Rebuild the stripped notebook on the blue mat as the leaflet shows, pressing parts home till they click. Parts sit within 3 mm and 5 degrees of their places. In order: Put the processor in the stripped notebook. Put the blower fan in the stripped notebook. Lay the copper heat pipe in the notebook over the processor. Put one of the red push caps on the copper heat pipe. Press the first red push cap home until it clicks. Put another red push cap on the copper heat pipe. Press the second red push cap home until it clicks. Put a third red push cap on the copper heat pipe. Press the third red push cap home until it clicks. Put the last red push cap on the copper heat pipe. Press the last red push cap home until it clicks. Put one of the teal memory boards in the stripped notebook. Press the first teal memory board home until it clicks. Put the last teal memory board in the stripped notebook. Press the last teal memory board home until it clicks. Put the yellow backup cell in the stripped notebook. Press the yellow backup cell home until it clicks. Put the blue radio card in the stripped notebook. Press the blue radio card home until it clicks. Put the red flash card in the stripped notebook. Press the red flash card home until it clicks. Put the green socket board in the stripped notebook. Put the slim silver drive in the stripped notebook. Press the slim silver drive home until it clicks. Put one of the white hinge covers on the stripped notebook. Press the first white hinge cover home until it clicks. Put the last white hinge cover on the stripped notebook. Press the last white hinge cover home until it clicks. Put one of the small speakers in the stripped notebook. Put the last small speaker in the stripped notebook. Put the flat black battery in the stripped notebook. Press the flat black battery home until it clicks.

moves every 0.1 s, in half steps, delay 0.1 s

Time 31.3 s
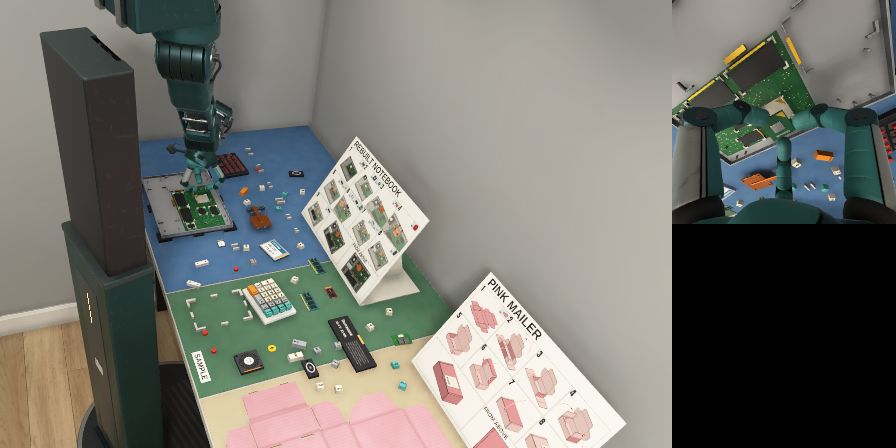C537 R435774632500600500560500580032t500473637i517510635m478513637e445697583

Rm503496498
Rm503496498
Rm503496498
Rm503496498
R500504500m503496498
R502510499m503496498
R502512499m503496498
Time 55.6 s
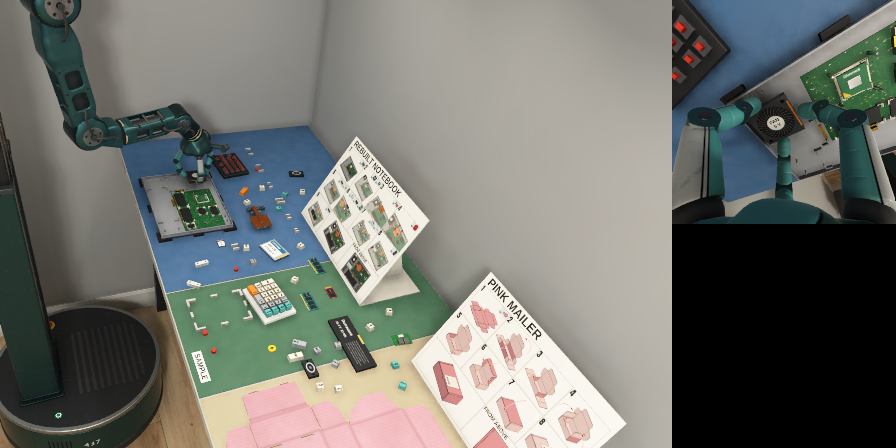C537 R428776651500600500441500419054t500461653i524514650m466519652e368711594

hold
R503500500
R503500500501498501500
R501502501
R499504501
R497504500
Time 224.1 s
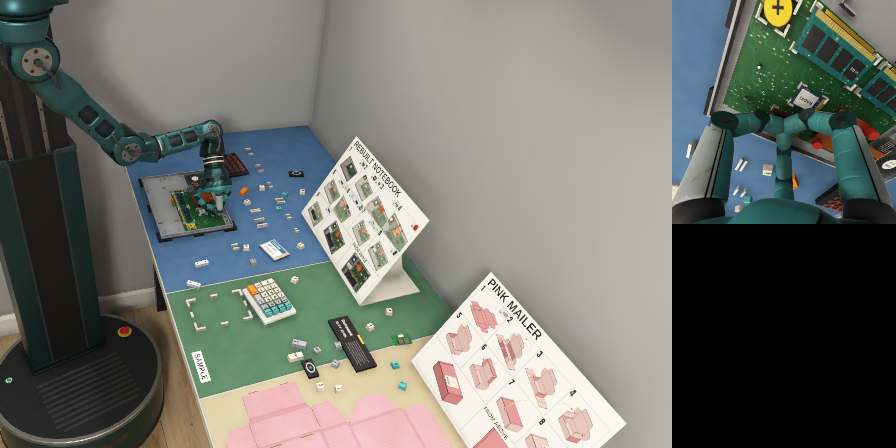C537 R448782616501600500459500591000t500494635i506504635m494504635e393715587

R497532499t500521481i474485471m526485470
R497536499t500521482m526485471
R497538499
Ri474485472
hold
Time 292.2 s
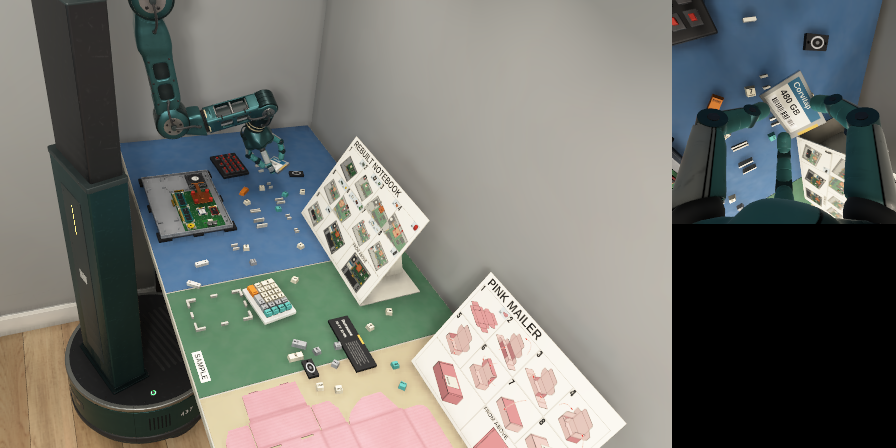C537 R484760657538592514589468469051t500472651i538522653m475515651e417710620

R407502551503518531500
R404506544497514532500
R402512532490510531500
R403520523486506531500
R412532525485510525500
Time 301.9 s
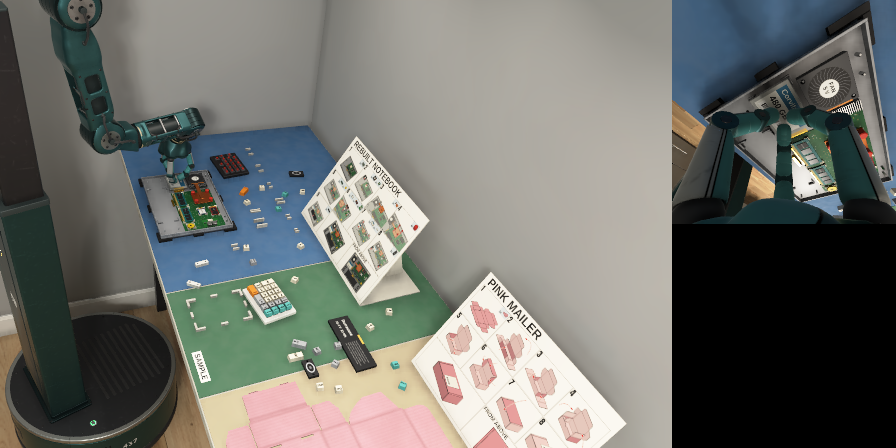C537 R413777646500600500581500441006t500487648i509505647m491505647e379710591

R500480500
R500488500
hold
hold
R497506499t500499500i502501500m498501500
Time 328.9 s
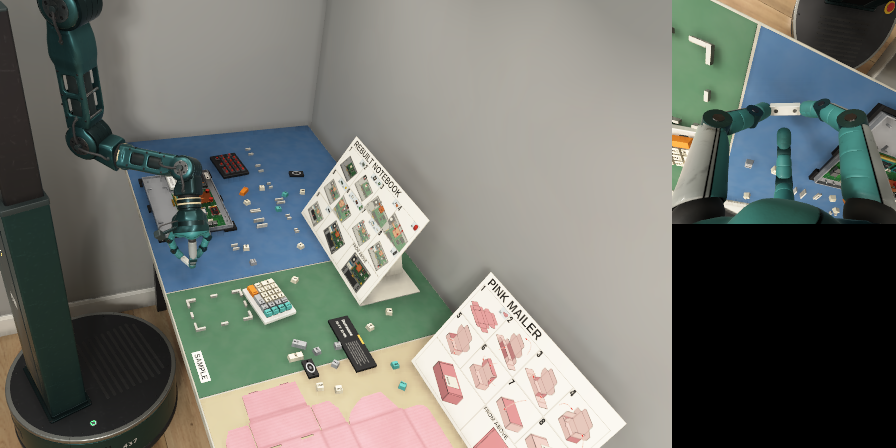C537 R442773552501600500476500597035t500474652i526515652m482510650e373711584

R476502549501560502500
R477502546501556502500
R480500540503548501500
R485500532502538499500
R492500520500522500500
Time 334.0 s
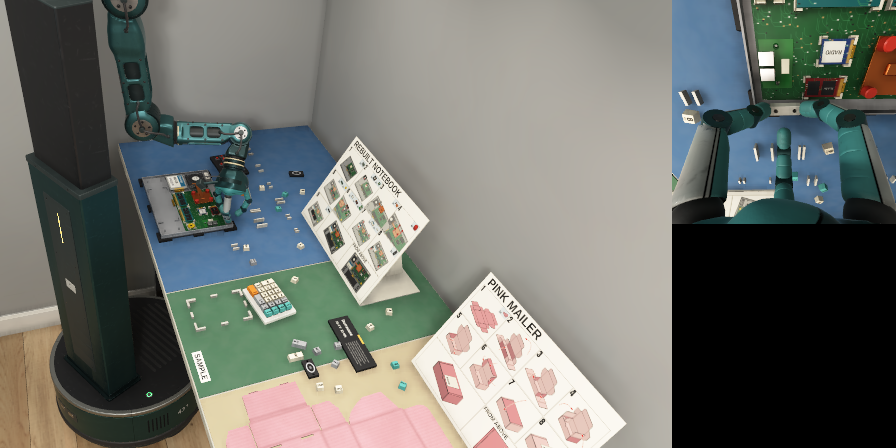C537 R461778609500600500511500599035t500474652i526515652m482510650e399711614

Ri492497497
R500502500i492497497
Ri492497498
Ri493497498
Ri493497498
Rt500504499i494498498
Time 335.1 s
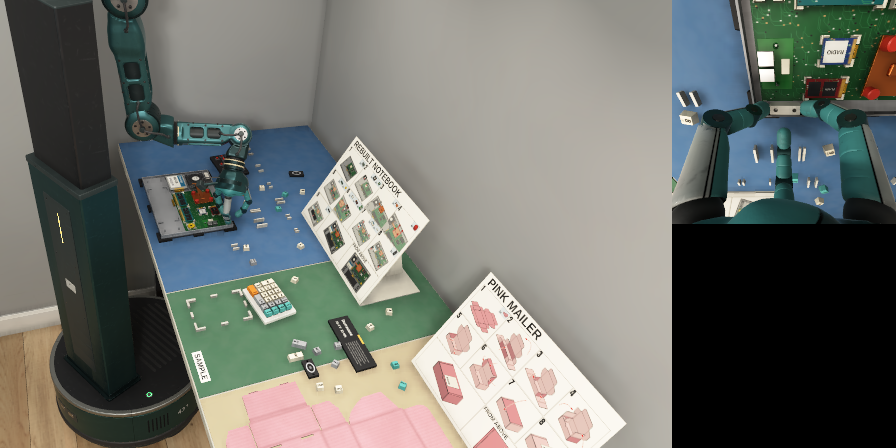C537 R461779609500600500511500599037t500472653i527515653m482510650e399711614

Rt500494500i504503500m494504501
Rt500495500m493504501
Ri502501501m493504502
Rt500496500i499499500
Rt500496501i498499500
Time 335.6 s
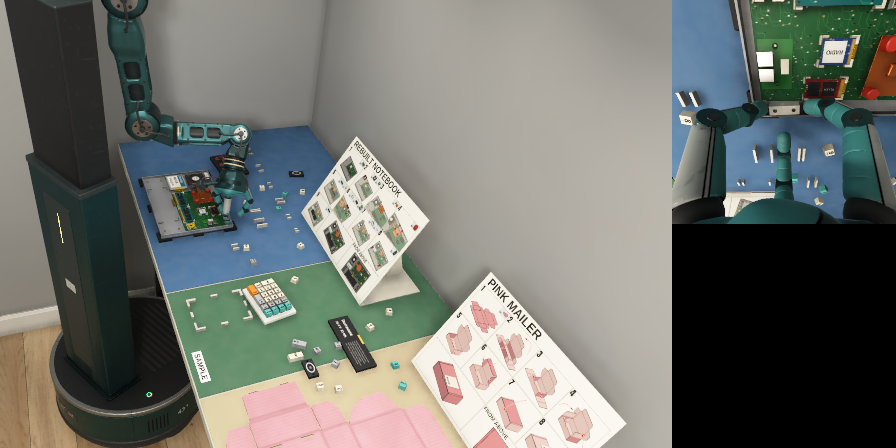C537 R461779609500600500511500599048t500469652i531518652m474515651e399711614

Rt500496501
R499500498t500495501m499501500
R499498498
R499494498t500494501
R499484498
R501476498t500496501
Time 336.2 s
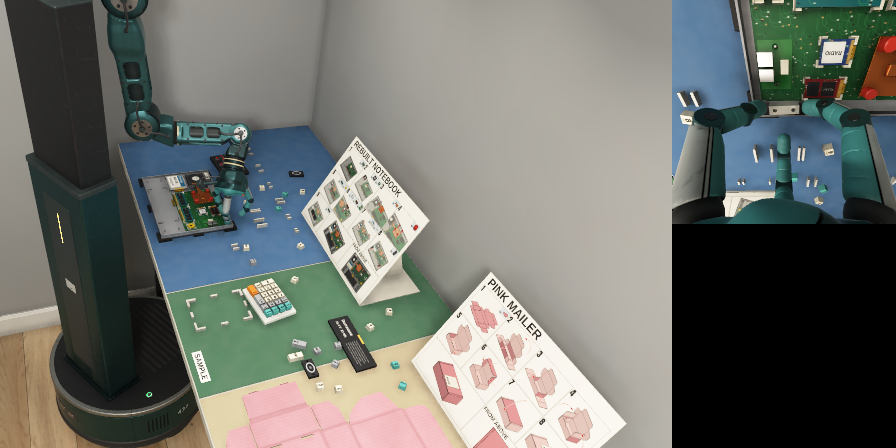C537 R461778609500600500511500599050t500467652i529517652m471517652e399711614

R502482499t500499501
R500492500t500503500
hold
hold
R498500501t500503500i498499500m502499500
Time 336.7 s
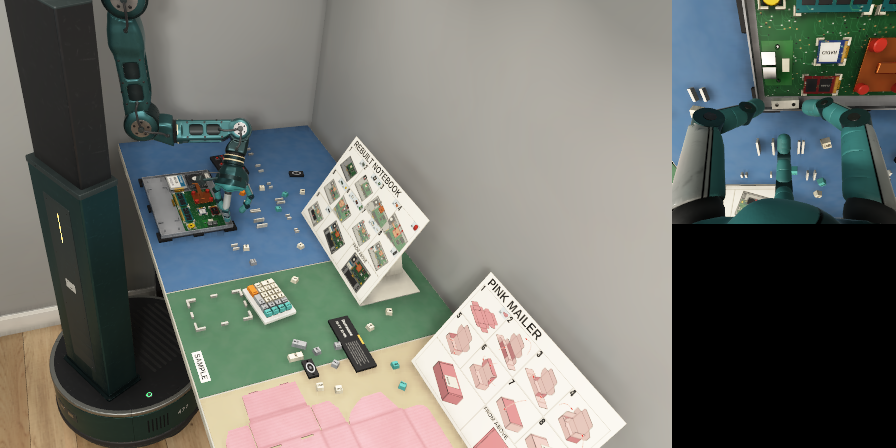C537 R461775609500600500511500599051t500466653i529517652m471517652e399711614

R498502499t500509500i493496500m507496500
R496502499t500513500i490494500m510494500
R496502499t500513500i490494500m510494500
R496502499t500504498i496497498m505497498
R496504499t500516493i481489490m520489490
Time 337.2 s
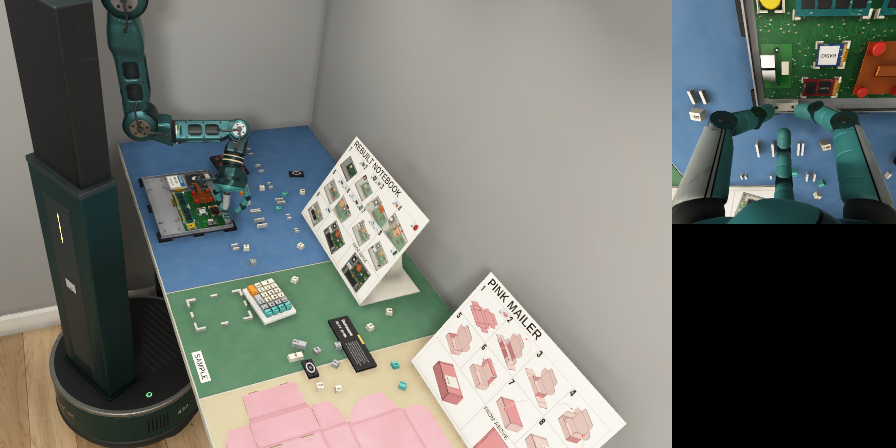C537 R460775609500600500511500599026t500480653i519511652m481511653e398711614

Rt500503500i497498500m503498500
R498504501t500508497i491495496m509495496
R500504500t500517491i480488486m520488486
R500504500t500499501i501500501m499500501
R500504500t500506498i491495496m509495496
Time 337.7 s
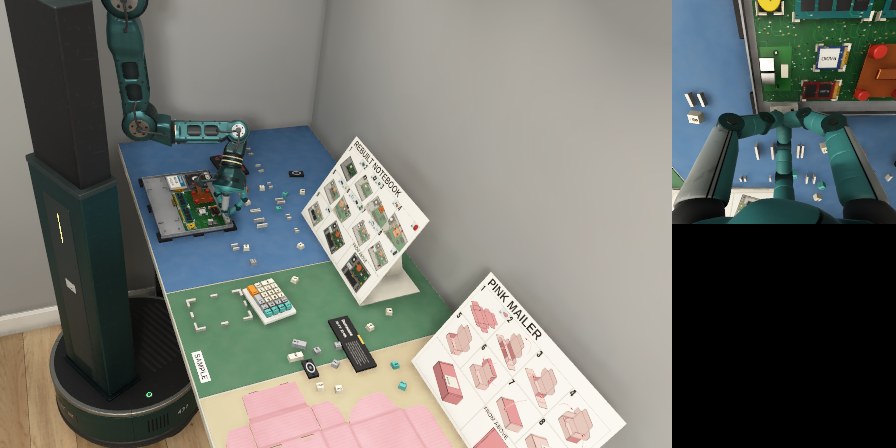C537 R460776609500600500511500599000t500492647i506503646m494503646e398711613

R500506500t500491505i509505506m491505506
R500512500
R500518500t500492503
R500524500m496502501
R500530500t500492503i506503503
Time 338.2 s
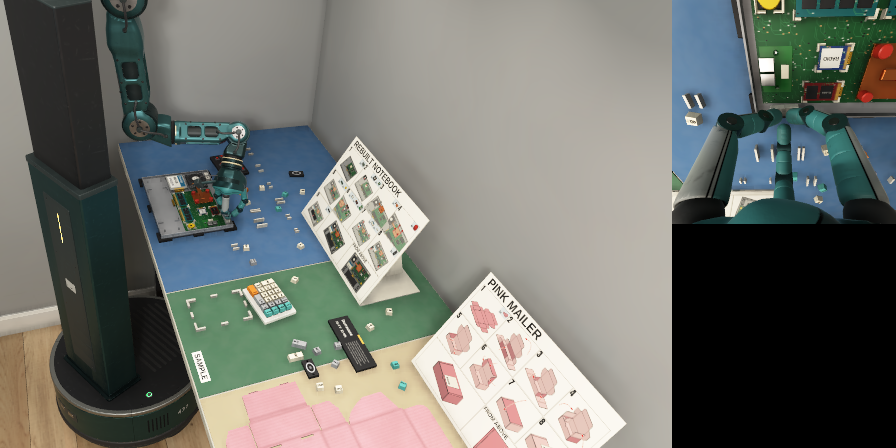C537 R460778609500600500511500599010t500488650i510506650m486508653e398711614

R500532500t500491504i507504504
R500536500t500490505i508504505
R506502500t500496503i501501502m505497498 B500500500
R506502500500500500500t500502500i494496498m513493493
Rt500510496i486492492m519489489
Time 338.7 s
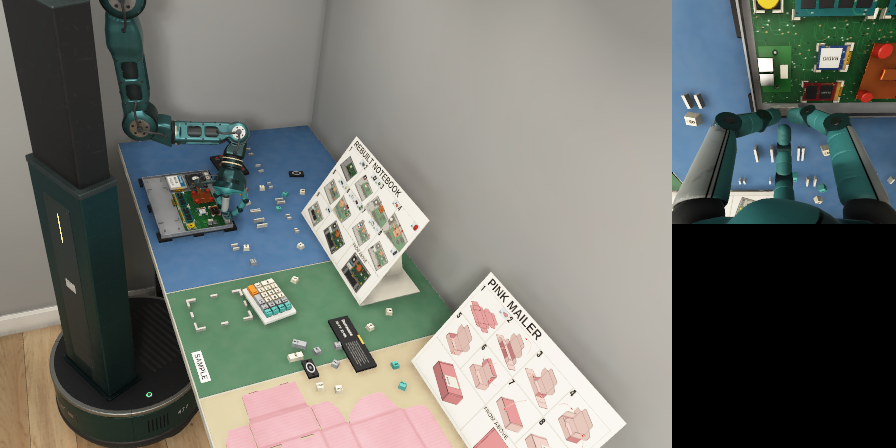C537 R460778609500600500512500599012t500486651i512507651m487507651e399711614

Rt500511495i486492491
Ri490494494m509495495
Rt500491504i508505505m490506505
R499492502
R500480500501500502500
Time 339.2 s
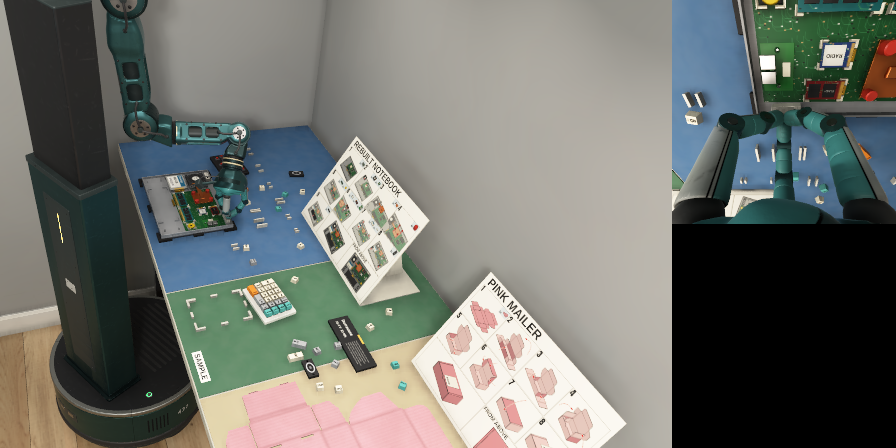C537 R460778609500600499512501599004t500489649i508505649m491505650e399711614

R502472499i505503502
R500466500t500499501
R498474501i501500500
hold
hold
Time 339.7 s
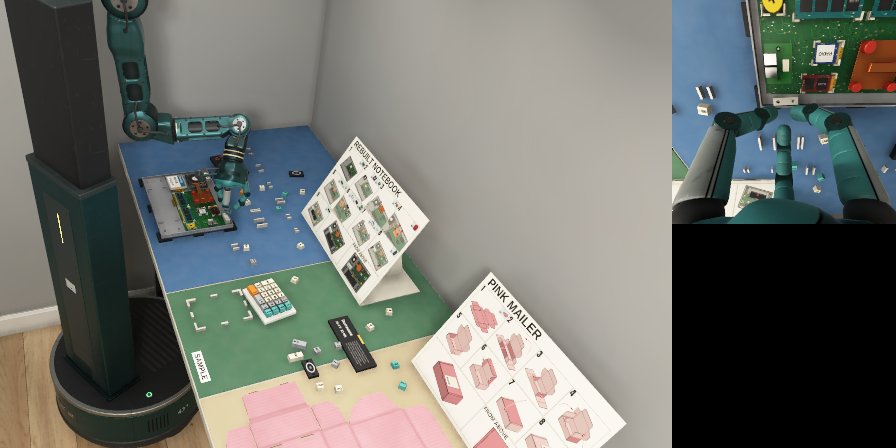C537 R460771609500600499512501599019t500482653i515509653m485509652e398711614

hold
hold
Rt500494502i506503502m494503502
Rt500474506i523513506m477513506
Rt500456504i543525504m457525504
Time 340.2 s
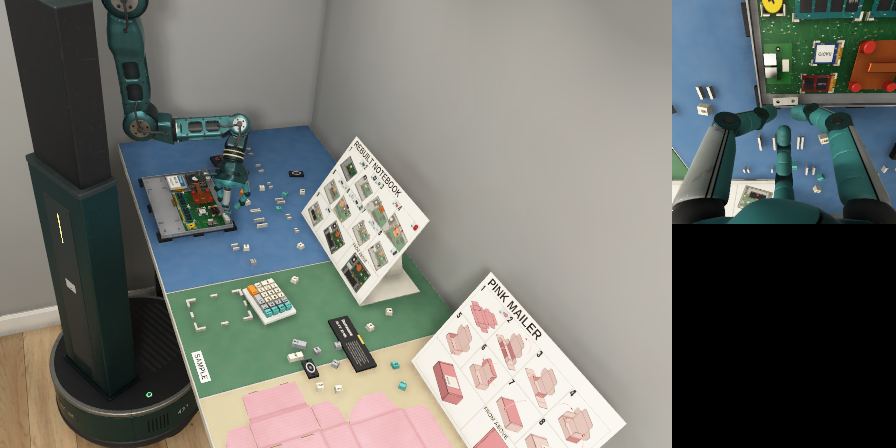C537 R460771609500600499512501599026t500479654i518510654m482510653e398711614

Rt500446498i549528498m451528498
Rt500460495i537521494m463521494
Rt500475494
hold
hold
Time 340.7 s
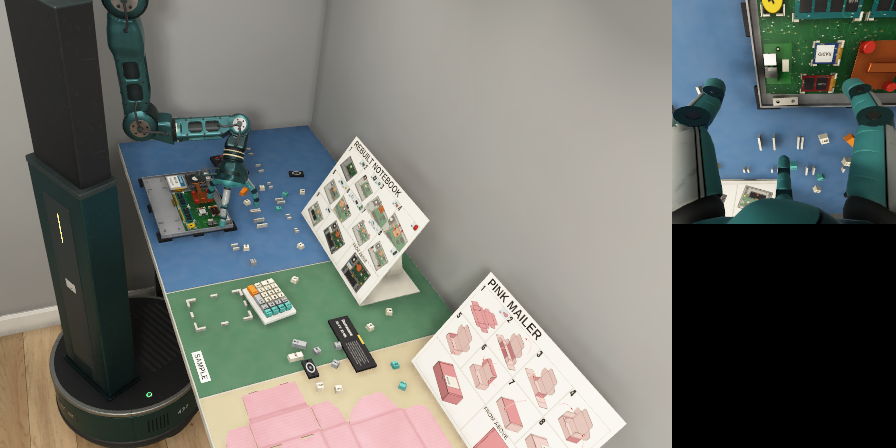C537 R460771609500600499512501599148t500417653i571541653m429541653e398711614

Rt500499500
R503498503500496500500t500509501i498499500m503498500
R514490519500486500500t500516500i493496500m508495500
R525482539500472500500t500512500i490494500m510494500
R539472558500458500500t500508500i491495500m510494500
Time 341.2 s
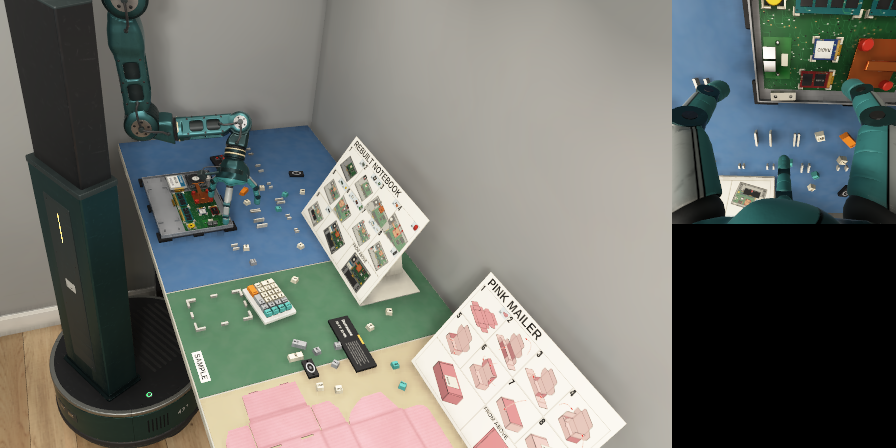C537 R462770611500600499505501600136t500427653i567539653m434538653e399711614

R547466572500448500500t500505500i491495500m510494500
R553464579502444499500i491495500m510494500
R553462581502442499500t500504500i491495500m510494500
R553462581502442499500t500506500i491495500m510494500
R553462581502442499500t500508500i491495500m510494500
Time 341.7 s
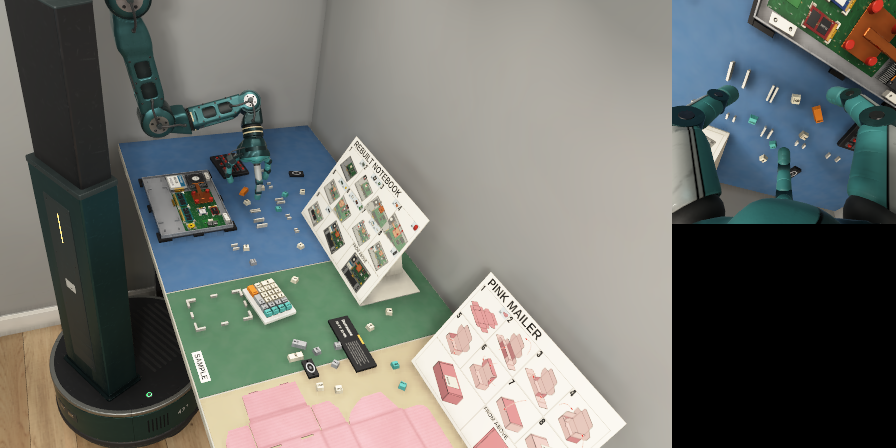C537 R475761631500600499457501590108t500434653i553531653m449529653e407710618

R554462583502440499500t500508500i491495500m510494500
R553462581500440500500t500508500i490494500m510494497
R553460581502442499500t500508500i490494498m510494492
R551460581502442499500t500508500i490494493m510494488
R551462581502442499500t500509499i490494487m510494487
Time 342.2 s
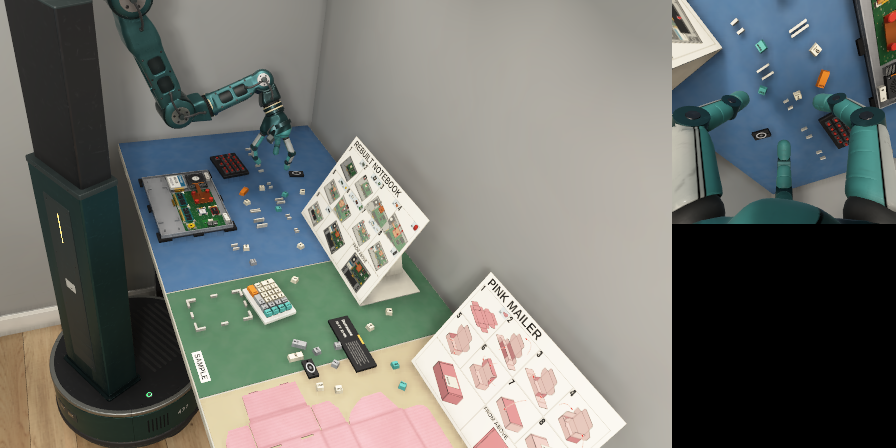C537 R489751652500600500417500555075t500447653i539522652m465520647e418706627

R553462581502440499500t500512494i490494486m508495491
R553462579502442499500t500512490i492495491m503498496
R551462579502442499500t500511487i497498496m502499499
R550464577502444499500t500511490i498499499
R546466570501450498500t500511496i493496495m509495495
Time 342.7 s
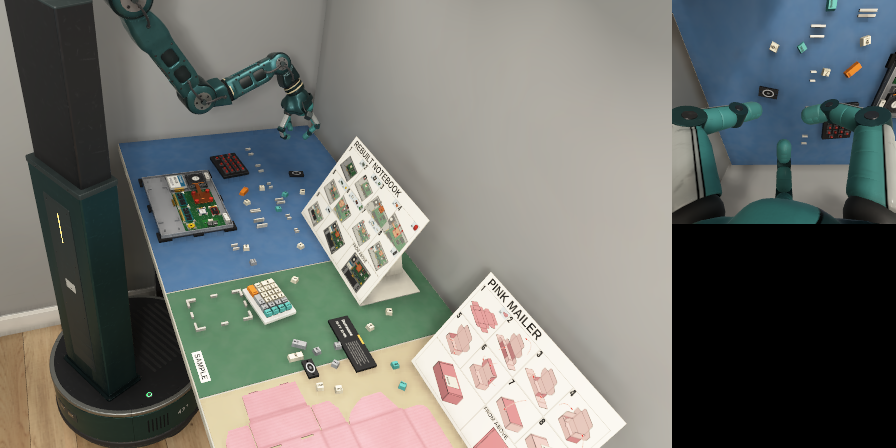C537 R503741674499600500400499504047t500465641i526515637m474515637e431699638

R536472555501460498500t500497503i499499500m501500500
R524482535502472499500t500498499
R512492515t500499497
R503496503t500503496i501501500
R500498500500500500500t500507497i490494494m509495495
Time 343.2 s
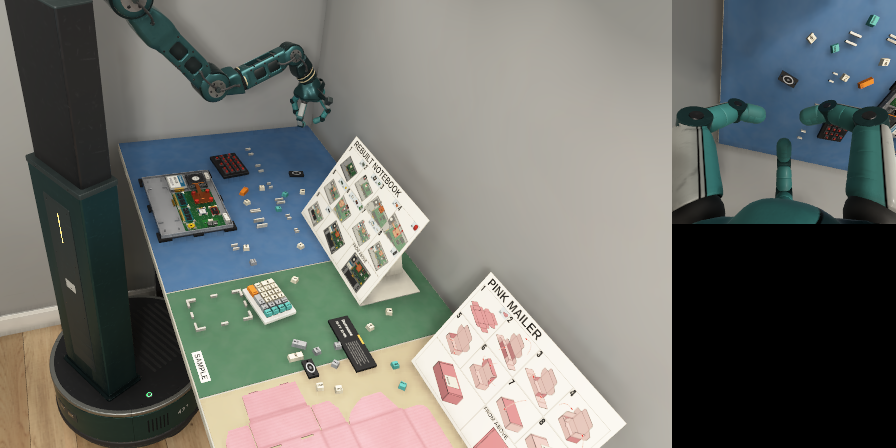C537 R510736684500600500402500478042t500469637i525514637m476514636e439691644

Rt500513494i481489487m519489487
Rt500501500i501501501m499501501
R498502501t500495502i509505505m491505505
R498510501t500493503e498508499
R500520500e498520499
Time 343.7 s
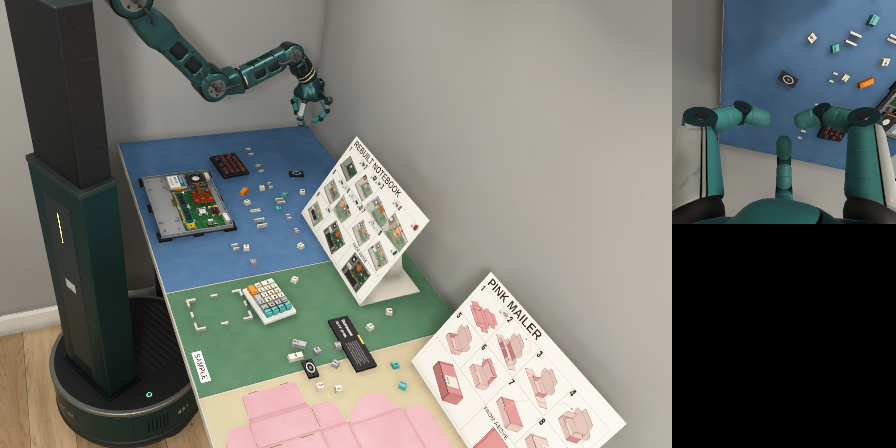C537 R510736685500600500402500478035t500473636i521512635m479512635e439691644

R499534498e499534498
R500544500e499542498
R500554500e498546499
R500552500e498546499
R500546500e498544499
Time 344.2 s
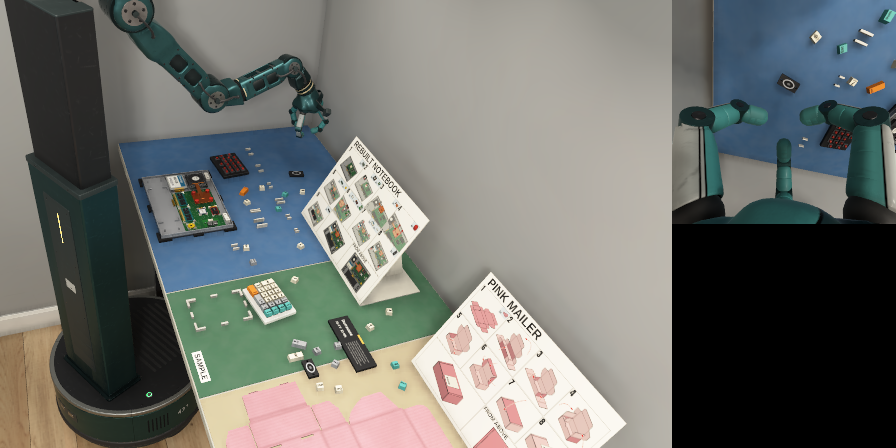C537 R510747684500600500402500478041t500471636i525514636m475514637e439700644

R500540500e500542500
R500540500e500542500
R500540500e500542500
R500542500e500542500
R500540500e500542500
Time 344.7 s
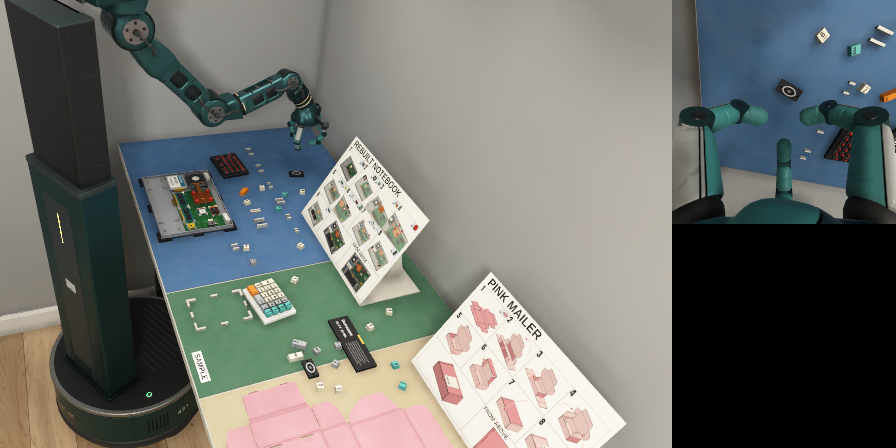C537 R510758684500600500402500478041t500471636i525514636m475514637e439711644

R500542500e500542500
R500540500e500542500
R500542500e500542500
R500540500e500542500
R500534500e500542500
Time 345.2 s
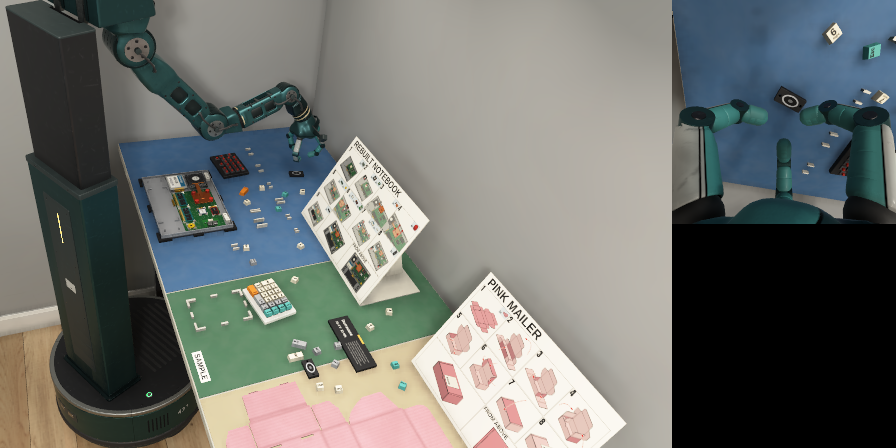C537 R510769684500600500402500478041t500471636i525514636m475514637e439722644

R500520500e501534502
hold
hold
hold
R500502500
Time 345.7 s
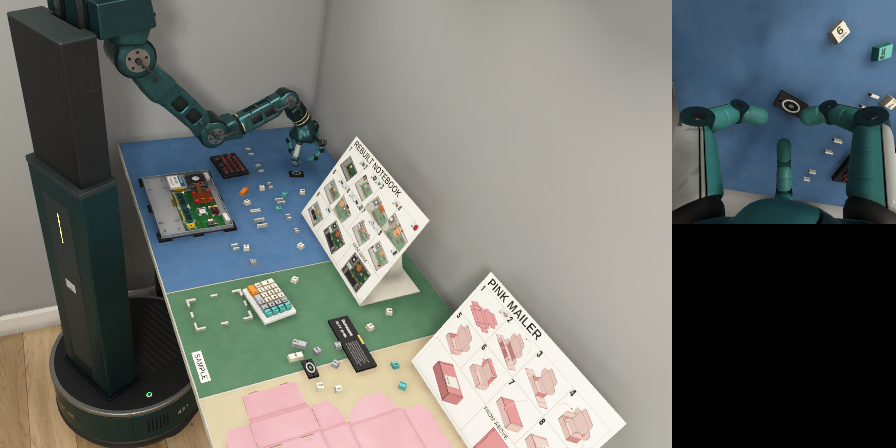C537 R510773684500600500402500478041t500471636i525514636m475514637e439729644

hold
R500504500
R502510499
R502514499
R502516499499500498500
R502516499
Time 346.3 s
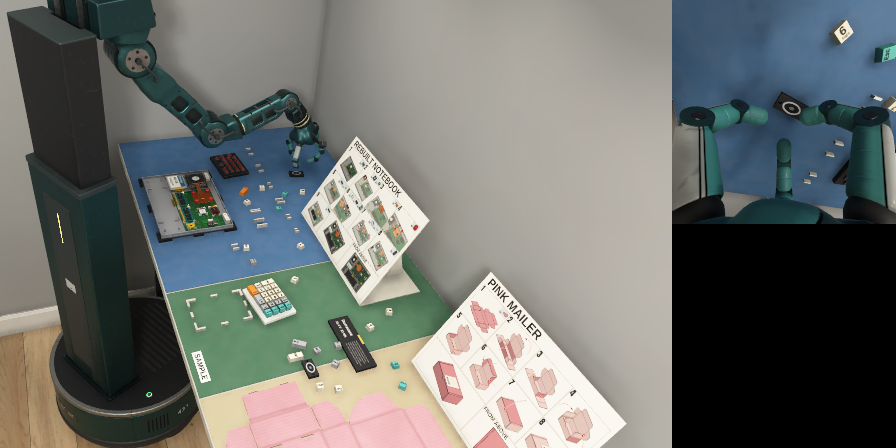C537 R510775684500600500402500478041t500471636i525514636m475514637e439729644

R500514500
R500510500
hold
R500502500
hold
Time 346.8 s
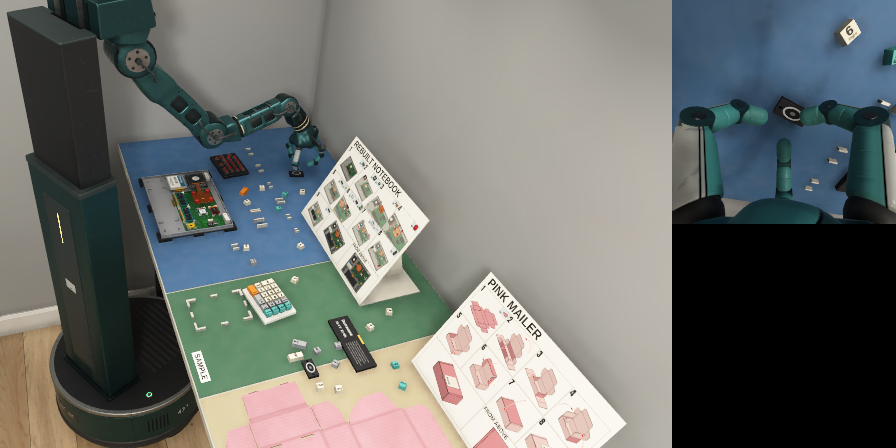C537 R510778684500600500402500478041t500471636i525514636m475514637e439729643

hold
R498518499
R497534497501502502500
R497538497
R499530498
R499520498
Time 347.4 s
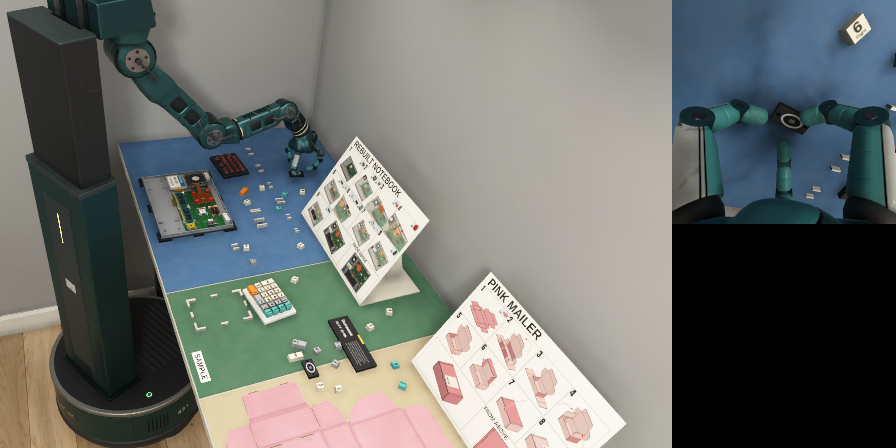C537 R510783684500600500402500479041t500471636i525514636m475514637e438730643

R500510500
hold
hold
hold
Rt500506500i496498500m504497500
hold
